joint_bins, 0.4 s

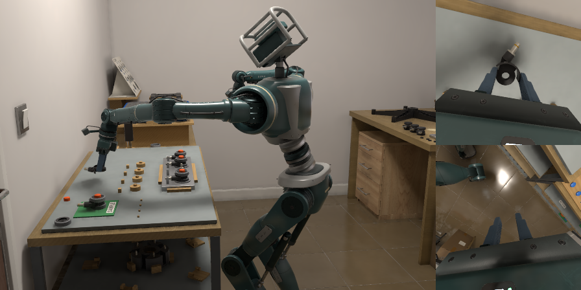R joints 125 72 -116 123 -77 91 -42, 360 -309 172, 0 0 -100, 100 1 0, 31. L joints 95 44 -107 59 -91 69 49, 626 412 77, 23 14 -96, 54 -84 1, 47. Torso joints 340. Base. Camera -632 1692 585, 47 -85 -24, -87 -49 -2

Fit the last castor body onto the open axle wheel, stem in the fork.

128 128 128 128 128 128 128 71 157 162 114 233 102 146 227 85 128 128 128 128
